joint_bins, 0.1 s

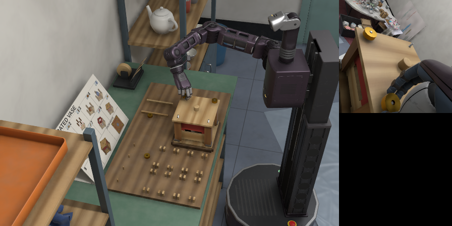R joints 100 26 -95 79 133 -77 -69, 483 -5 190, 0 0 -100, -46 89 0, 23, tips 13 20 104, 20 55 105, 6 55 105, -8 33 56, -18 33 50. Torso joints 617. Base. Camera 491 1536 1468, 3 -74 -67, -100 -1 -4

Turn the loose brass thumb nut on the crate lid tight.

128 128 128 128 128 128 128 21 128 132 127 128 126 128 128 127 127 128 129 127 128 128 128 128 128 128 128
